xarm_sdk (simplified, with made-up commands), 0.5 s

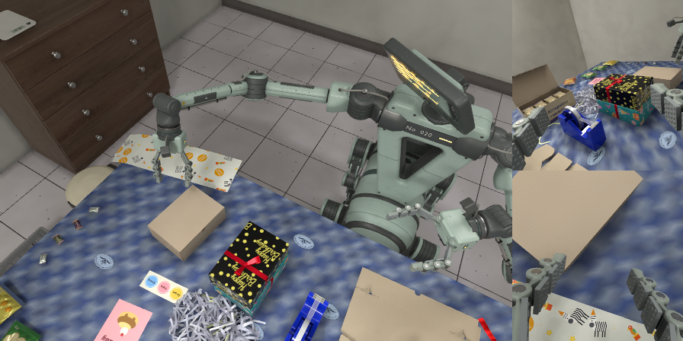R 540 -631 108, 32 11 -94, 32 -95 0, 78. L 510 5 252, 61 -79 -7, -79 -62 -1, 116. Camera 974 -117 972, -54 -28 -79, -47 88 1
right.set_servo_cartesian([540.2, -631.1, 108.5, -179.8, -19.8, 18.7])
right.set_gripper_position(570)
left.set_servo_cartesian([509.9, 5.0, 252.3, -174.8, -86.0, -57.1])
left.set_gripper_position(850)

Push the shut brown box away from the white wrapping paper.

right.set_servo_cartesian([605.3, -547.1, 100.7, -179.9, -20.0, 33.6])
right.set_gripper_position(557)
left.set_servo_cartesian([510.0, 5.0, 252.0, -175.1, -86.0, -56.9])
